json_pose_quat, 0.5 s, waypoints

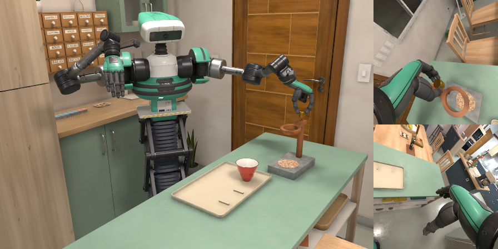R 465 -245 396, 0 0 -100, 100 0 0, 96, tips 15 -12 123, 21 106 124, 4 106 125, -13 107 122, -28 104 102. L 582 486 274, 1 0 -100, -17 -99 0, 21, tips 15 -27 124, 23 -63 125, 6 -63 126, -10 -43 56, -22 -41 51. Base. Camera 1775 -295 674, -92 22 -31, 24 97 -3
{"right": {"position": [0.465, -0.245, 0.396], "rotation": [0.002, 0.707, 0.707, 0.000], "gripper": 0.096, "thumb": [0.015, -0.012, 0.123], "index": [0.021, 0.106, 0.124], "middle": [0.004, 0.106, 0.125], "ring": [-0.013, 0.107, 0.122], "little": [-0.028, 0.104, 0.102]}, "left": {"position": [0.582, 0.486, 0.274], "rotation": [0.002, -0.996, 0.086, -0.003], "gripper": 0.021, "thumb": [0.015, -0.027, 0.124], "index": [0.023, -0.063, 0.125], "middle": [0.006, -0.063, 0.126], "ring": [-0.010, -0.043, 0.056], "little": [-0.022, -0.041, 0.051]}, "base": [0.000, 0.000, 0.000]}

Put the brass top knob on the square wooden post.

{"right": {"position": [0.464, -0.245, 0.396]}, "left": {"position": [0.552, 0.506, 0.272], "rotation": [0.002, -0.994, -0.109, -0.001], "gripper": 0.006, "thumb": [0.016, -0.047, 0.118], "index": [0.022, -0.052, 0.122], "middle": [0.005, -0.053, 0.121], "ring": [-0.010, -0.043, 0.055], "little": [-0.021, -0.041, 0.052]}}
